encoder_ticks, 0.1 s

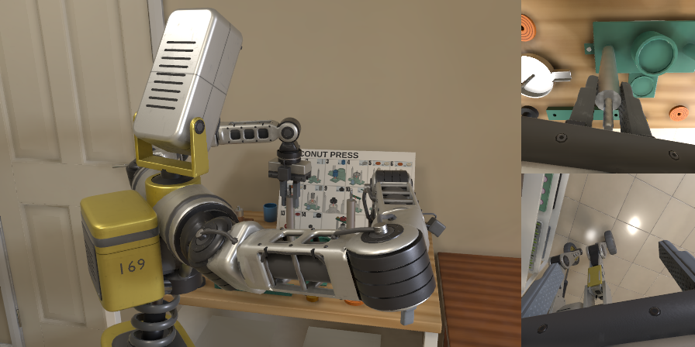R joints 132 69 -122 128 -74 88 -121, 330 -270 215, 0 0 -100, -7 -100 0, 110. L joints 98 59 -94 95 95 -93 -109, 463 317 185, 0 0 -100, 58 -81 0, 24. Torso joints 461. Base. Camera -223 -931 720, 41 86 -30, 90 -44 -3
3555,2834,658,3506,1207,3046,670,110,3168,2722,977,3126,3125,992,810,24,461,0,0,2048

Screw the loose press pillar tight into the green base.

3555,2835,658,3507,1207,3046,670,110,3164,2724,986,3129,3122,989,493,13,460,0,0,2048
